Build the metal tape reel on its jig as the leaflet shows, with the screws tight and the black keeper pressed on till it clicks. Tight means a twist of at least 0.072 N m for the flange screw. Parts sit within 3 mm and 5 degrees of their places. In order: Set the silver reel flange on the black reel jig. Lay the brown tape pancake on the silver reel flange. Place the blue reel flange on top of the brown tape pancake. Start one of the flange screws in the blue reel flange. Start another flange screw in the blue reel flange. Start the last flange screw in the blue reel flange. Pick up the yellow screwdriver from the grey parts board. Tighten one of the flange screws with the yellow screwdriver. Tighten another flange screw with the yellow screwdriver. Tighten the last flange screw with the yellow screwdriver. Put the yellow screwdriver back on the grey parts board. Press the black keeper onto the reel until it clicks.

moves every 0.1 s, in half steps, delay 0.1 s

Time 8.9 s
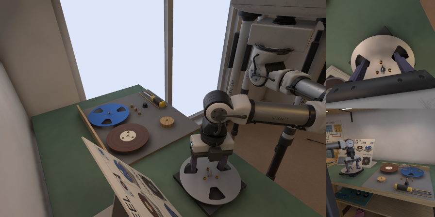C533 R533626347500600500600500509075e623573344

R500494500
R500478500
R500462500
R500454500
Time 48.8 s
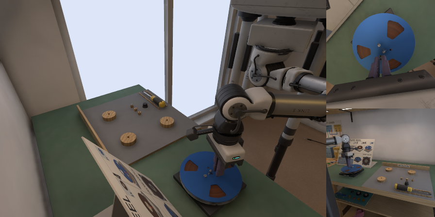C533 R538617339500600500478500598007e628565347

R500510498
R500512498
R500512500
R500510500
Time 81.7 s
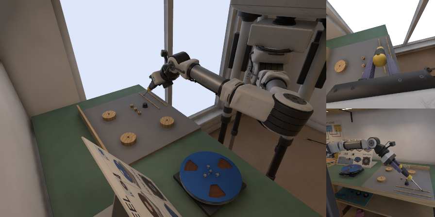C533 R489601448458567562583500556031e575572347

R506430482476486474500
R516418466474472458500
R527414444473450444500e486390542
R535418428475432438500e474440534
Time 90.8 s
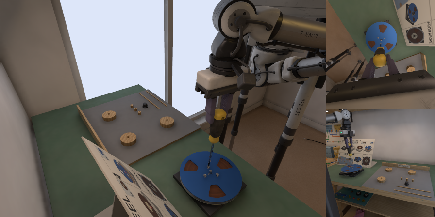C533 R533575346500600500419500441031e620539354

R498502500500428500500
R500506500500460500500
R500510500
R500510500
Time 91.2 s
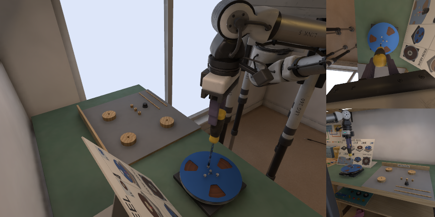C533 R533576347500600500444500417031e620537355

hold
hold
R500504500500550500500
R502504498500598500500
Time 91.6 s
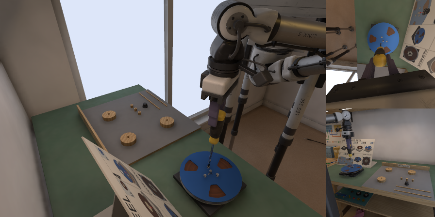C533 R533577347500600500442500418031e620538355

R502504498500622500500e490554472
R500504498502624500500
R500504498500624500500e492530486
R500504498502624500500e498516494
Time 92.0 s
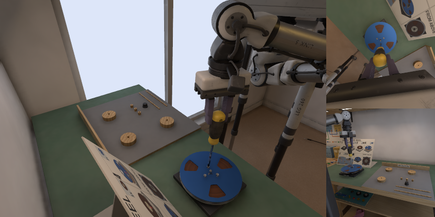C533 R533577346501600500401501489031e618546350

R502504498502624500500e504502500
R500504498502626500500e500508496
R500504498500626500500e502500500
R500504498500626500500e500502500
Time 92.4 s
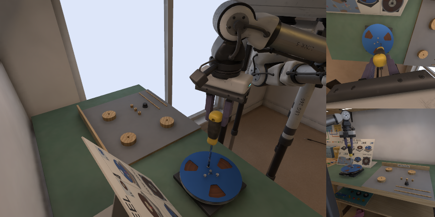C533 R533577346500600500435500576031e618548349

R500504498500624500500e502498502
R500504498500624500500e498504498
R498504498500624500500e498502498
R498504498500626500500e498498500
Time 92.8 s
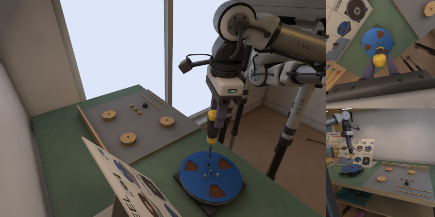C533 R533577346499600500516500599031e618548349

R498504498500626500500e498500500
R498504500498626500500e498500500
R498504500498624500500e496504498
R498504500498624500500e500494502
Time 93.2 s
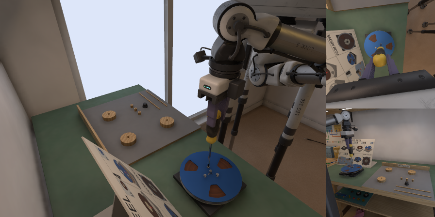C533 R533577346500600500580500559031e618548349

R498504498500624500500e498504498
R498504500500626500500e500498500
R498504500500626500500e496504498
R498504502500614500500e504492504
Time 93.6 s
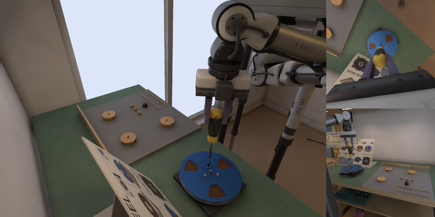C533 R532577346500600501597500477031e618548349

R498498500
R500490500500500500500
R500490498498438500500
R500494498498398500500
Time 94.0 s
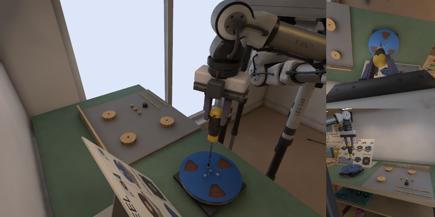C533 R532576346500600501587500450031e618546350

R502498498500378500500
R502498498500374500500e508478512
R502500498498374500500e506488508
R500500500498376500500e502500500
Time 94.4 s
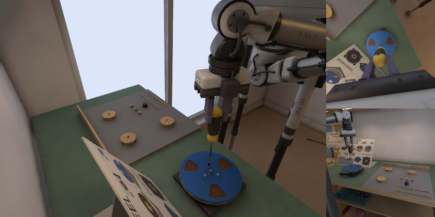C533 R532576346500600500595500532031e620539353

R502500500500374500500e504502500
R502498500500374500500e502502500
R502500500500374500500e502502500
R502498502498374500500e502494504
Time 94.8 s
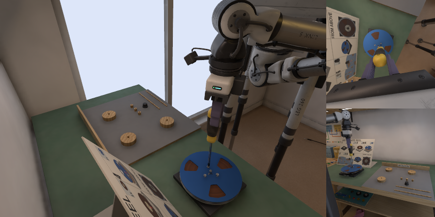C533 R533576345500600500534500594031e620539354

R502500502498374500500e502498502
R502500502500374500500e500504498
R500500502500376500500e500498500
R500500502500376500500e500498500
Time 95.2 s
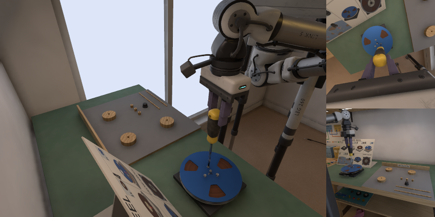C533 R533576346500600500448500586031e620539354

R500500502498374500500e500500500
R500500502498374500500e500500500
R498498502500374500500e498500500
R498498502500374500500e498496502
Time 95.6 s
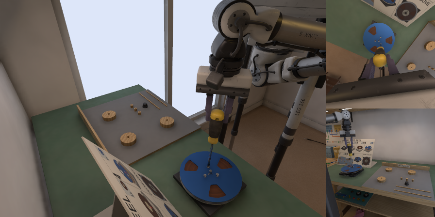C533 R533576346500600500401500514031e620539354

R498500500500374500500e498500500
R500500500500378498500e498498500
R500500500500400500500
R498500500500428500500
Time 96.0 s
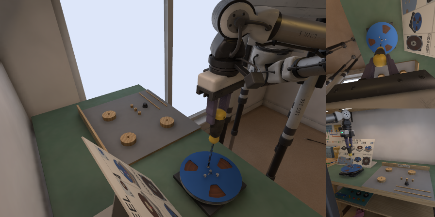C533 R533576346500600500430500428031e620538355

R500506500500462500500
R500512500500486500500
R500512500
Re498508496
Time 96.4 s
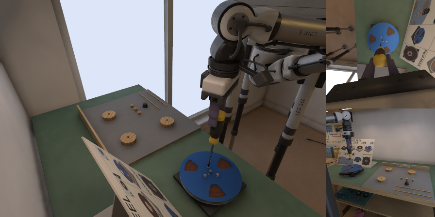C533 R533577346500600500444500417031e621536356

hold
R500504500
R500504500500508500500
R502504500500548500500
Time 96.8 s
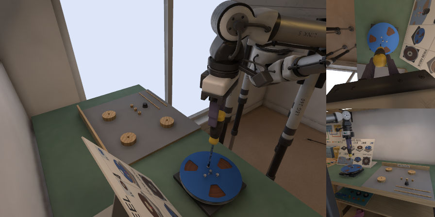C533 R532577346500600500444500417031e620537355

R502504500500594500500
R502504500500620500500
R502504500502624500500
R500504498502624500500
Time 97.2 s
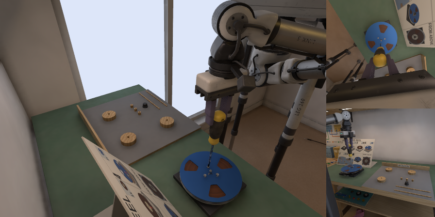C533 R533577346500600500403500478031e619544351

R500504498502626500500e494526488
R500504498502626500500e500508496
R502504500500624500500e502504498
R500504498500624500500e500506498
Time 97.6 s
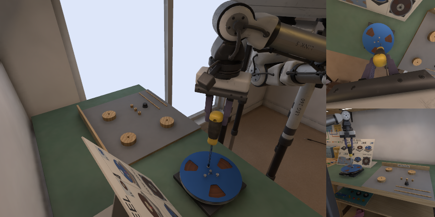C533 R533577346500600500414500551031e618547350

R500504498500626500500e500506498
R500504496500626500500e500496502
R500504498500626500500e498504498
R498504498500624500500e498500500
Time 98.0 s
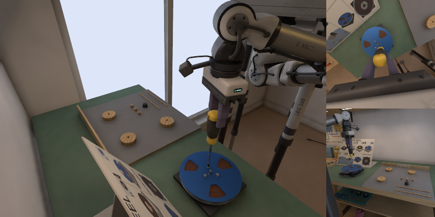C533 R533577346500600500484500599031e618548349

R498504498500624500500e496504498
R498504498500624500500e500494502
R498504498500626500500e498506496
R498504500500626500500e500500500
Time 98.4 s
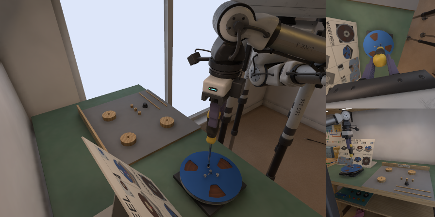C533 R533577346500600500565500576031e618548349

R498504500500626500500e498502500
R498506500500624500500e502498502
R498506500500624500500e498508496
R498506500500624500500e500502498
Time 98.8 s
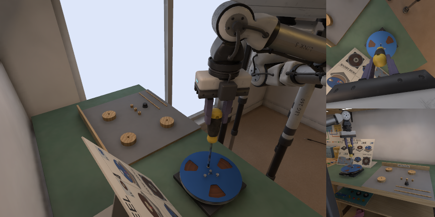C533 R532577346500600500600500499031e618548349

R498504500500616500500e500500500
R498498500500564502500
R498492500500500502500e504482508
R500490500498438500500
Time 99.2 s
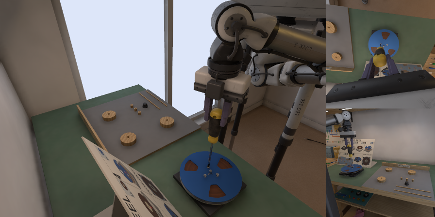C533 R532577346500600501582500443031e617548349

R500492500498398500500
R502498498500380500500
R502500496500374502500e508480512
R502500498500374500500e504494504
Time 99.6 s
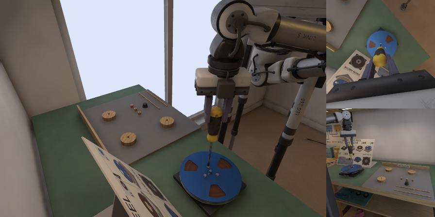C533 R532576346500600500599500510031e619540353

R500500500500374500500e502498502
R502500500500374500500e500502498
R502500500498374500500e502500500
R502500500498376500500e502498502
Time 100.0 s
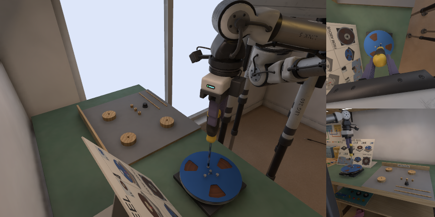C533 R533576346500600500554500584031e620539354

R502498502500376500500e500498502
R502498502500374500500e500498502
R502500500500374500500e500502498
R500500502500374500500e500500500
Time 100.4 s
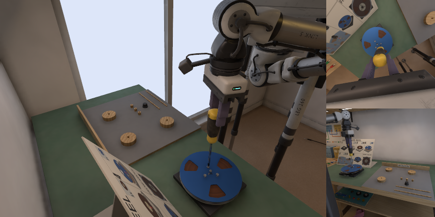C533 R533576346500600500469500595031e620539354

R500500502500374500500e500496502
R500500502498374498500e498502498
R500500502498374498500e498500500
R498500502500374500500e500500500
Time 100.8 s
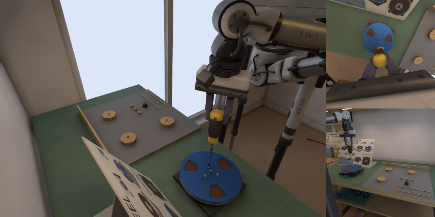C533 R533576346500600500406500535031e620539354

R500498502500374500500e502494504
R498498502500374500500e498502498
R498500500498378500500e498496502
R498500500500400500500e498504498
